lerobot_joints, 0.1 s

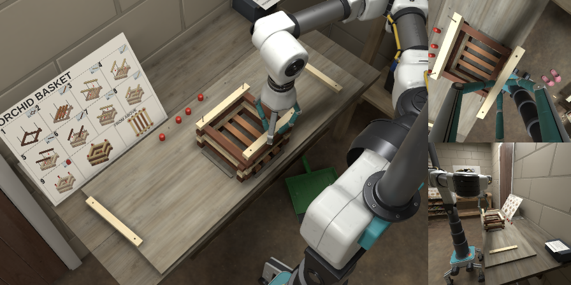R joints 81 56 -82 132 -93 94 75, 319 -157 184, 0 0 -100, -100 0 0, 26, tips 0 -18 199, 18 10 200, -17 10 200. Torso joints 460. Base. Camera -75 430 1264, 38 -36 -85, -70 -71 -1
{"j1.pos": 81.3, "j2.pos": 56.1, "j3.pos": -82.2, "j4.pos": 131.8, "j5.pos": -93.4, "j6.pos": 93.8, "j7.pos": 75.4, "grip.pos": 15, "thumb_x.pos": 0.0, "thumb_y.pos": -17.5, "thumb_z.pos": 198.8, "index_x.pos": 17.6, "index_y.pos": 9.9, "index_z.pos": 199.7, "middle_x.pos": -17.3, "middle_y.pos": 10.2, "middle_z.pos": 200.1, "t1.pos": 459.8, "forward.pos": 0.0, "left.pos": 0.0, "turn_left.pos": 0.0}

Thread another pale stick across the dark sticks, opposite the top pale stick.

{"j1.pos": 81.3, "j2.pos": 56.2, "j3.pos": -82.1, "j4.pos": 131.5, "j5.pos": -93.4, "j6.pos": 93.7, "j7.pos": 75.0, "grip.pos": 6, "thumb_x.pos": 0.0, "thumb_y.pos": -3.0, "thumb_z.pos": 194.3, "index_x.pos": 11.7, "index_y.pos": -2.1, "index_z.pos": 196.4, "middle_x.pos": -12.8, "middle_y.pos": -1.0, "middle_z.pos": 197.5, "t1.pos": 459.8, "forward.pos": 0.1, "left.pos": 0.0, "turn_left.pos": 0.0}
